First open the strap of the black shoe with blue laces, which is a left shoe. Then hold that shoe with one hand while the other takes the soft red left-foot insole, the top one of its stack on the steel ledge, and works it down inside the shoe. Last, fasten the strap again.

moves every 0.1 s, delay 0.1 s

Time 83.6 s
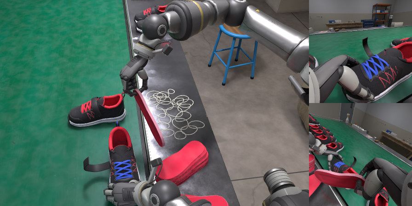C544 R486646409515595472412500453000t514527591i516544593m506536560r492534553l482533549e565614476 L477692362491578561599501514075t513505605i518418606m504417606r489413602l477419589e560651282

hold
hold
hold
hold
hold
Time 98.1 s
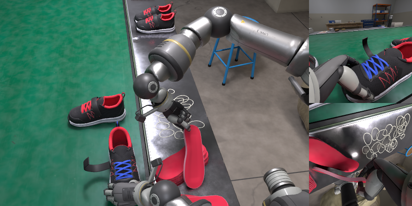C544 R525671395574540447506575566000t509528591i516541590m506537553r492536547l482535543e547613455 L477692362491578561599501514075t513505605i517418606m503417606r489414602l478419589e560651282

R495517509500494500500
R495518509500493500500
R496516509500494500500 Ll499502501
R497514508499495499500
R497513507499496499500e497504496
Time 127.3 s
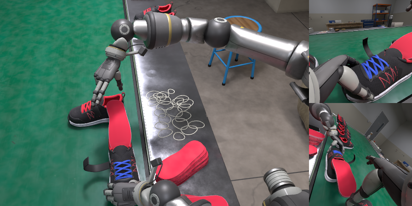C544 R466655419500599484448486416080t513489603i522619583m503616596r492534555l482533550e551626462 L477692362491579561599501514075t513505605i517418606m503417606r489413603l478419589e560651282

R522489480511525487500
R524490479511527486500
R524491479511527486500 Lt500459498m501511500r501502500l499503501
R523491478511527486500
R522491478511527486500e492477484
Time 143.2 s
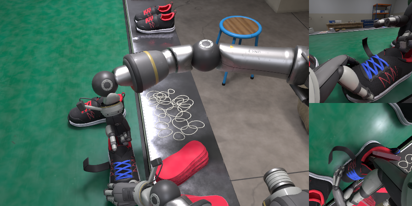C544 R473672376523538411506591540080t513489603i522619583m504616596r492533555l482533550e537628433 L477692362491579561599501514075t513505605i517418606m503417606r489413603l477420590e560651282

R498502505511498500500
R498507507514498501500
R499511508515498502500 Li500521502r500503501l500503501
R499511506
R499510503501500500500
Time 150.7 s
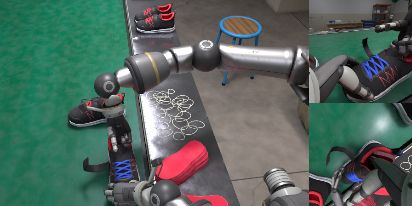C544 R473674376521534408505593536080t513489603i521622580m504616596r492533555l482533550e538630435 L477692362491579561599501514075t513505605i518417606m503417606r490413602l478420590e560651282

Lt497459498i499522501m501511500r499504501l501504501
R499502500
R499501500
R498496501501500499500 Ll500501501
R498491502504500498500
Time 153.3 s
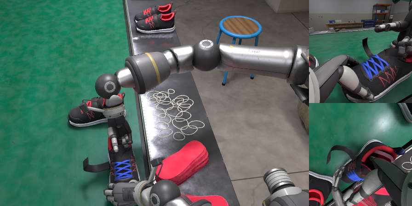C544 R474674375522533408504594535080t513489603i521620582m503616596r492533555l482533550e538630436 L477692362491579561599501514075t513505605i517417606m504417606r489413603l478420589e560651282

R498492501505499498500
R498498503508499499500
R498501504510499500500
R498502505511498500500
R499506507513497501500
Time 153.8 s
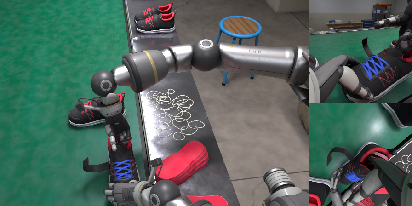C544 R473672377524544413506589546080t513489603i522619583m503616596r492533555l482533550e536626431 L477692362491579561599501514075t513505605i517417606m504417606r489413603l478420589e560651282

R499511508514497502500
R499512506509499501500
R499511503501500500500
R499506499494501499500
R499501495489502498500
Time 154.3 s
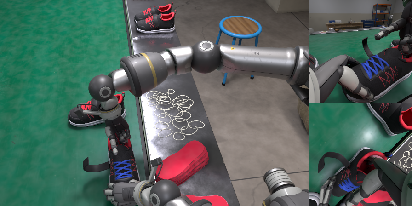C544 R473677380525558423502580560080t513489603i521618584m503615597r492533555l482533550e536626428 L477692362491578561599501514075t513505605i517417606m504417606r489413603l478420589e560651282

R500499493486502498500
R501499492485502498500
R503500491485502500500
R505501490485502502500
R504503493489501501500e505506516
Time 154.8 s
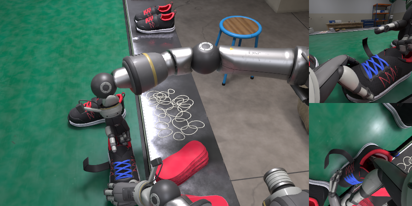C544 R473675377523540411505591542080t513489603i521624577m503616596r492533555l482533550e537629432 L477692362491579561599501514075t513505605i517417606m504417606r489413603l478420589e560651282

Re502503505
R501505494
hold
R501504495
R501498496497500498500
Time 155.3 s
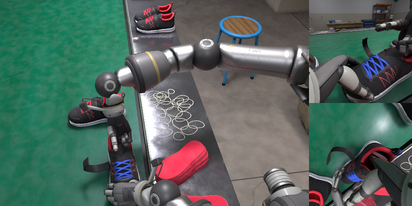C544 R473674376521535409504593537080t513489603i521624576m503616596r492533555l482533550e538629436 L478692362491579561599501514075t513505605i517417606m504417606r489413603l478420589e560651282

R500493497500499497500
R498492500504499498500
R498497503507499499500
R498501505509498500500
R498502505510498500500
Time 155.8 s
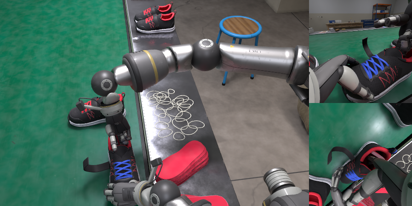C544 R473672376524542412506589544080t513489603i522619583m503616596r492533555l482533550e537627433 L477692362491579561599501514075t513505605i517417606m504417606r489413603l478420589e560651282

R498506507513498501500
R498511508515497502500
R499512506
R500511503501500500500
R500507499494502499500
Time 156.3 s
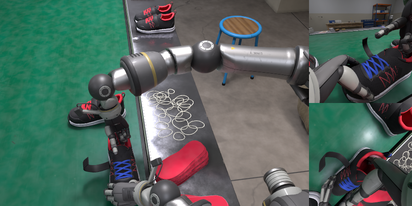C544 R473676380526558423502579561080t513489603i521618584m504616597r492533555l482533550e536625427 L477692362491578561599501514075t513505605i517417606m504417606r489413603l478420589e560651282

R500501494489502498500
R500499492487502497500
R501499491485502498500
R503500491484502500500
R504500492485502502500e506507522
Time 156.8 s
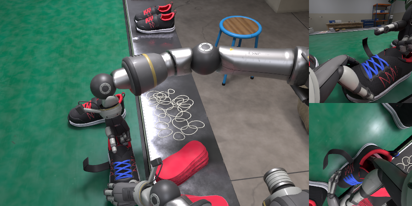C544 R473675377524541412506590543080t513489603i522619583m503619594r492533555l482533550e536629430 L477692362491579561599501514075t513505605i517417606m504417606r489413603l478420589e560651282

R503501494490501502500e505503516
R502502495e502503507
Re501503502
R500502498
R499501499
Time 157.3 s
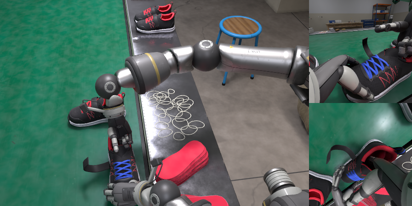C544 R474674375522532408505594534080t513489603i522618584m503618595r492533555l482533550e538630436 L477692362491579561599501514075t513505605i517417606m504417606r489413603l478420589e560651282

R499496499501500499500
R498491501503500499500
R497492502506499499500
R498498504509499499500
R498501504510499499500
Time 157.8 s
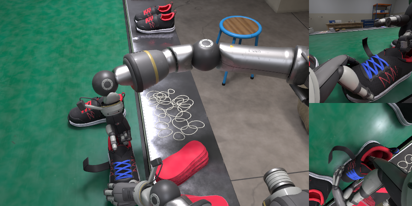C544 R473672376523538411506591541080t513489603i522619584m503616596r492533555l482533550e537628434 L477692362491579561599501514075t513505605i517417606m504417606r489413603l478420589e560651282

R498502505511498500500
R499507506514497501500
R499511508515497502500
R499512506
R499510502501500501500
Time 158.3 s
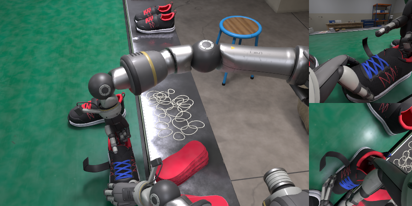C544 R473676380526558423502579561080t513489603i522619584m503616597r492533555l482533550e536625428 L477692362491579561599501514075t513505605i517417606m504417606r489413603l478420589e560651282

R500505498494501499500
R500500494489502498500
R500499492486503497500
R501499492486502498500
R502499492485502501500e504506516 Lt500460498m499511500
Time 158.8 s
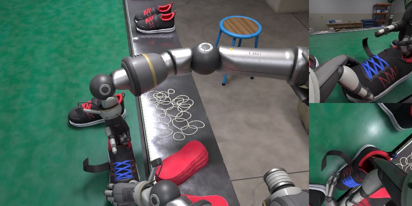C544 R473676377525545414506588548080t513489603i522619583m503617596r492533555l482533550e536628429 L477692362491579561599501514075t512505605i517417606m504417606r489413603l478420589e560651282

R504500492485502503500
R504501495490501502500
hold
hold
hold
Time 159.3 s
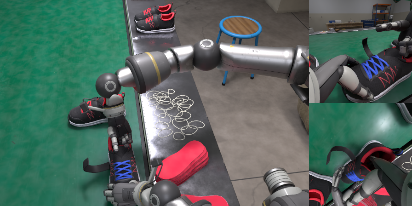C544 R474674376521533408504594535080t513489603i521622580m503616596r492533555l482533550e538630436 L477692362491579561599501514075t512505605i517417606m503417606r489413603l478420589e560651282

R499504499501499498500
R498504500504499496500
R497504501505499497500
R497504502505499498500
R498503503506499499500
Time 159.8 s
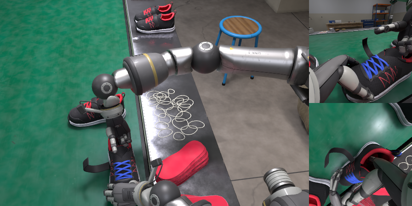C544 R473675376523539411506591542080t513489603i522618584m503616597r492533555l482533550e537629432 L477692362491579561599501514075t512505605i517417606m503417606r489413603l478420589e560651282

R499503503506499500500
hold
hold
R500487499505499501500
R501473497509498502500
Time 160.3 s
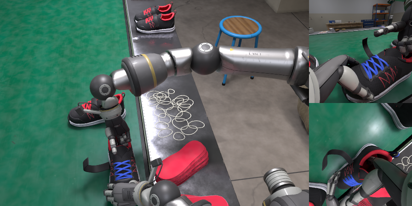C544 R473676377525546415506587549080t513489603i522618585m504616597r492533555l482533550e536628429 L477692362491579561599501514075t512505605i517417606m503417606r489413603l478420589e560651282

R501466495510498502500
R501468496511498501500
R501468496509498501500
R501470496507499502500
R500483499504499501500e501486493
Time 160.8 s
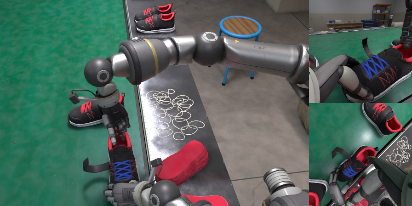C544 R473658376525562425501577564080t513489603i522619584m504616597r492533555l482533550e536617425 L477692362491579561599501514075t512505605i517418606m503417606r489413603l478420589e560651282

R500495499
hold
hold
hold
R499500500501494502500t500502501i499490510m501479508 Li500522501m501511500r501503500l499503501
R498498499501487504500t500500501i498473520m502474509
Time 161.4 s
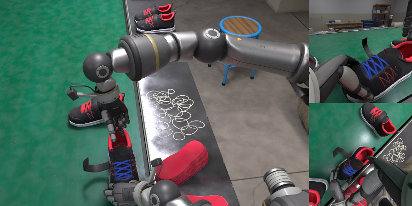C544 R474655375526564427500575566080t513489603i522619584m504616597r492533555l482533550e536613423 L477692362491579561599501514075t513505605i517418606m503417606r489413603l478420589e560651282

R497496498502481506500
R497495497503476508500 Lr500504501
R497495497503473508500i500492504m500497500
R497495497502472508500
R497495497502472509500
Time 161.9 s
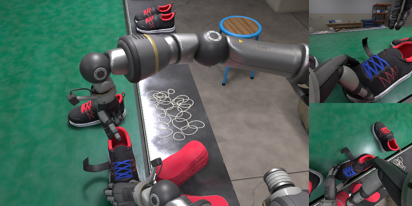C544 R473653375543570443466571562080t513490603i520592603m505590605r492533555l482533550e536611417 L477692362491579561599501514075t513505605i518418606m504417606r489413602l477420589e560651282

R497495497503473509500
R497496496503473509500e501492497 Ll501502501
R496498495503473509500e501492499
R493502494502473510500e501497500
R489507492502474512500
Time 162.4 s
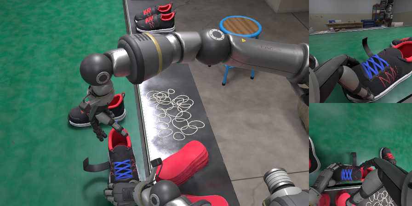C544 R472650374552581473428558537080t513490603i520590604m505589605r492533555l482533550e536608415 L477692362491579561599501514075t513505605i518418606m504417606r489413602l477420590e560652282

R486510490502475514500
R485513489501475514500
R485515490501475514500
R485517492501476513500
R486519496501483509500
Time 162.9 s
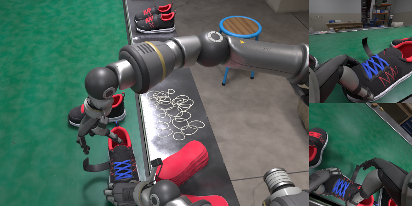C544 R464656369536593499407536496080t513490603i520590604m505589605r492533555l482533550e536611416 L477692362491579561599501514075t513505605i518418606m504417606r489413602l478420590e560651282

R486523499500492505500
R487526502500497502500
R489528505
R493526506e499512493
R496522506
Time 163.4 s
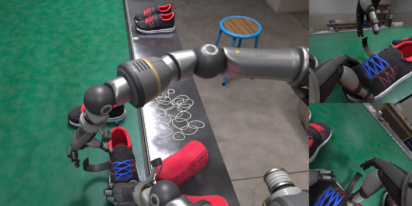C544 R457669369527596505406528480080t513490603i520589604m505589605r492533555l482533550e535619412 L477692362491579561599501514075t513505605i518418606m504417606r489413602l478420590e560651282

R499516504
R500512503
R500506502
hold
hold
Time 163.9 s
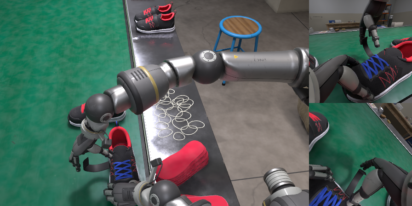C544 R456677372527596505406528480080t513490603i520589604m505589605r492533555l482533550e534623413 L477692362491579561599501514075t513505605i518418606m504417606r489413602l478420590e560651282

R504500501
R508499501
R510493500500500501500 Lt499461498i498522501m499511500r501504501l501503501
R511487498499500502500
R516483498499500503500
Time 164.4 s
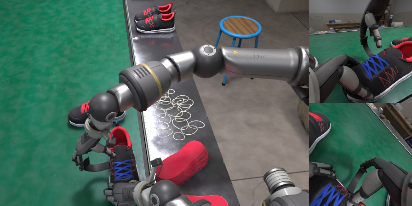C544 R458676372526596505406527481080t513490603i520590604m505590605r492533555l482533550e535620418 L477692362491579561599501514075t513505605i518418606m504417606r489413603l478420590e560651282

R522482498499500503500
R527483499500500503500e508479528
R530486501500500502500m500498501e509480527
R532491503
R533496505m500497501
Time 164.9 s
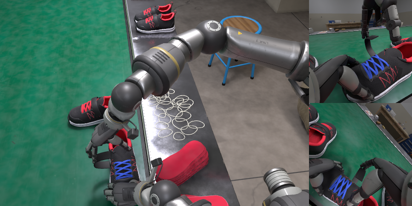C544 R471666371520598504404520480080t513490603i520590604m505591605r492533555l482533550e538610433 L478692362491578561599501514075t513505605i517418606m503417606r490413603l478420590e560651282

R532501506
R529505507
R525509507e508497518
R522511507m500501500e507498515
R518512507
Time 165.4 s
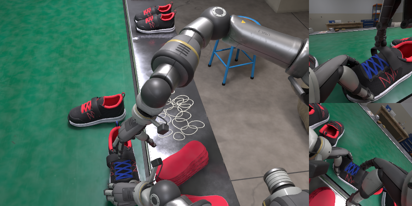C544 R488667375520598504404520480080t513490603i520590604m505588606r492533555l482533550e543608446 L478692362491579561599501514075t513505605i517418606m503417606r490413603l478420590e560652282

R514512506
R511512505
R508510504
R504504502
R500498499
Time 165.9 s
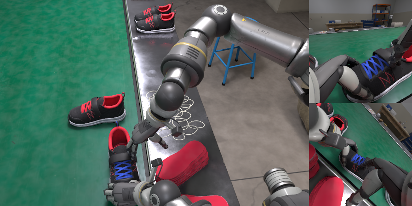C544 R495673378520598504404520480080t513490603i520590604m505589606r492533555l482533550e546609451 L477692362491579561599501514075t513505605i517418606m503417606r490413603l478420590e560652282

R496496498
R494497498
R495499498
R498500499
hold
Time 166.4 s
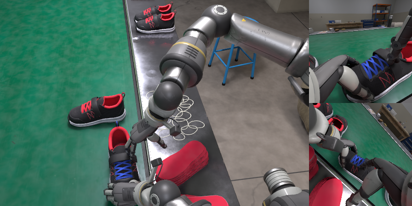C544 R494672378520598504404521480080t513490603i520590604m505589606r492533555l482533550e545609450 L477692362491579561599501514075t513505605i517418606m503417606r490413603l478420590e560652282

Rm500501499
hold
R499501500m500501500
R498503501
R498506501
R498507501
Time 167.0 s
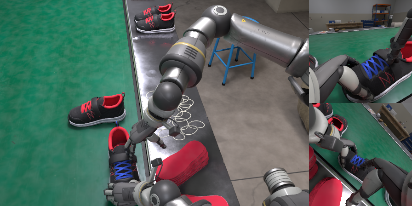C544 R494673378520598504404521480080t513490603i520590604m505587606r492533555l482533550e545609450 L477692362491579561599501514075t513505605i517418606m503417606r490413603l478420590e560652282

R497506501m500504499 Lm501511500l500502501
R496506501m500506499
R497508501m500508499
R499501500m500510499 L499501500r500503501l500505502
R500501500m500512498
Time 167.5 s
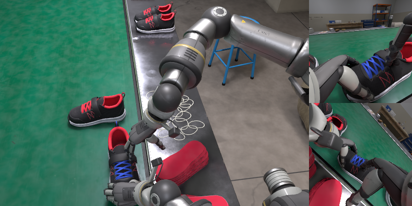C544 R493674378519598504404519480080t513490603i520588604m505583606r492533555l482533550e545610450 L478692362490579561599501514075t513505605i517418606m504417606r490413603l478420590e560652282

Rm500512498
Rm501513497 Ll501503501
hold
Rm501513497
Rm501513497 Lt497460498i500522501l500501501
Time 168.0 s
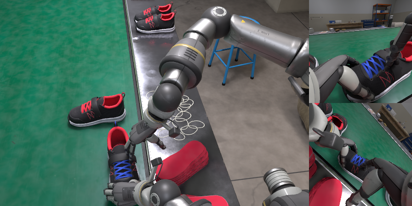C544 R493673378520598504404520480080t513490603i520589604m505587605r492533555l482533550e545610450 L477692362490579561599501514075t514505605i517418606m504417606r489414603l478421590e560652282

Rm501513497
Rm501513497
R497504500m501514497 Lt496461498l500503501
R496506500
Rm501515497
R497506500500500498500 Ll501502501
Rm501518496
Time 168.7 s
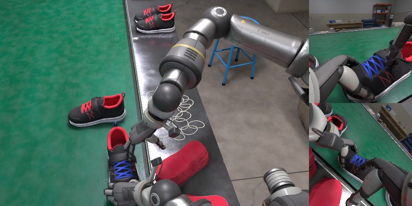C544 R493674378519598504404520480080t513490603i520589604m505586606r492533555l482533550e545611450 L477692362490579561599501515075t514505605i517418606m504417606r489413603l478420590e560652282

Rm501519496
Rm501520495 Lt496461498r501502500l500504502
Rm501521495
hold
Rm501522494
Rm501523494 Lt495461498r501504501
R497506500m501523493
Rm501524493
Rm501525492
hold
Rm501526492
Rm501527491
hold
R497504500m501528491
R498498500m502528490
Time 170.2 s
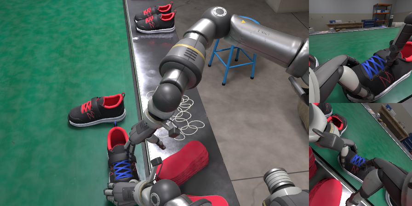C544 R493673378520598504404520481080t513490603i520589604m505587606r492533555l482533550e545611450 L477692362490579561599501515075t513505605i517417606m504417606r490413603l478420590e560652282

R499490502
R501480505 Lt493461498r501503500l502503501
R504472512m500507497
R507466521m499483507e516485519
R508464528m499478508e520484523
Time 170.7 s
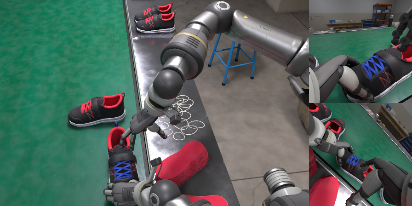C544 R495663382521598504404521480080t513490603i520589604m507611598r492533555l482533550e547608453 L477692362491579561599500515075t512505605i518418606m504417606r490413602l478420590e560652282

R509464531m499483505 Lt496460498r500504501l500504501
R508468528m499492502
R506475522
R504484513 Lt498460498m500511500l500501501
R501494505
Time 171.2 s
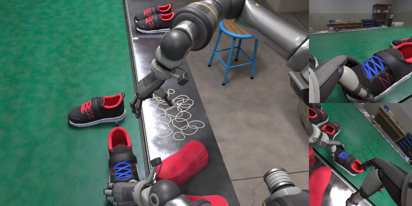C544 R499646396521598504404521480080t513490603i520589604m505590605r492533555l482533550e557602465 L477692362491579561599500514075t511505605i517418606m504417606r489413602l478420589e560651282

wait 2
R500501500 Lt499461498l501503501
Lt499470501i499516502m500508500r500503501l500503501
Lt499490501i500505501m500503500r500501500l500501500
L500501500t500501500i500499500m500499500r500499500l500499500
hold
Li500499500m500499500r500499500l500499500
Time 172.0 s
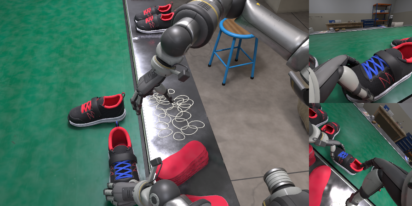C544 R499645397521598504404521480080t513490603i520589604m505590605r492533555l482533550e558602466 L477692362491579561599500514078t512507604i517417606m503416606r489413602l478419589e560651282

Lt499500500m500499500r500499500l500499499
Lt499501499i500498499m500497500r500497499l500497499
Lt500506498i500493498m500493499r500493497l499493496
Lt501510495i500490496m500490497r500491495l498486491
Lt501511494i500489494m500489494r500490494l499489493
L500500500t499508495i500492494m500491494r500492495l499489492
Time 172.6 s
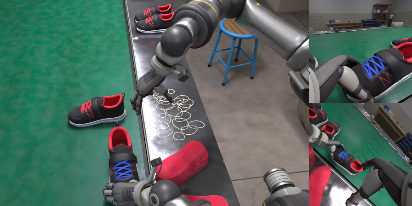C544 R499645397521598504404521480080t513490603i520589604m505590605r492533555l482533550e558602466 L477692362491579561599500514081t512513602i518408603m503409604r489406600l477413586e560651282

Lt500505497i500493495
Lr500499500l499497497
Ll500499499
L500500500
hold
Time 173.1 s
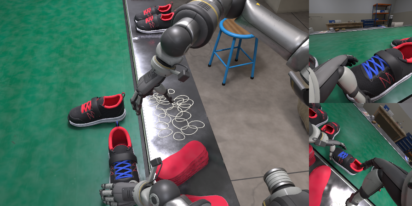C544 R499645397521598504404521480080t513490603i520589604m505590605r492533555l482533550e558602466 L477692362491579561599500514081t512522597i517400598m503400599r489399596l477403578e560651282

L500499500
L500497499
L501493497
L501488496
L502483495
L504477494
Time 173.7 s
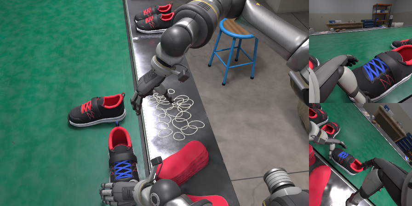C544 R499645397521598504404521480080t513490603i520589604m505590605r492533555l482533550e558602466 L478689361491579561599500514081t512522597i517400598m503400599r489399596l477403578e560650281

L507471493
L510465493e502481486
L511462493e503478485
L512462494e503480487
L512463494e503481488
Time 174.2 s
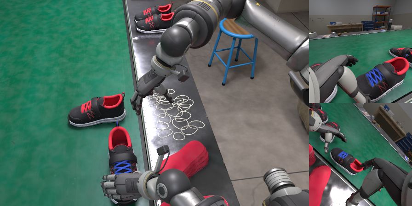C544 R499645397521598504404521480080t513490603i520589604m505590605r492533555l482533550e558602466 L482671357491578561599501514081t512522597i517400598m503400599r489399596l477403578e561641274

L510470494
L507478496
L503488499
hold
hold
